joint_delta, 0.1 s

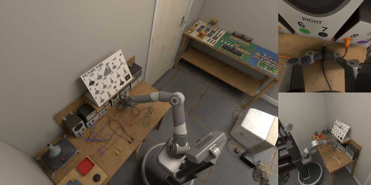R joints 45 42 53 104 -85 34 127, 755 -62 14, 57 -5 -82, 9 -99 12, 3, tips 0 -17 160, 30 126 155, 0 9 160, -30 125 156. Torso joints 531. Camera 117 593 1460, 33 -49 -81, -77 -63 7

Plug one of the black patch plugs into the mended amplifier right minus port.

R477459500503512543505497t500525482i500500500m500466471r500501499
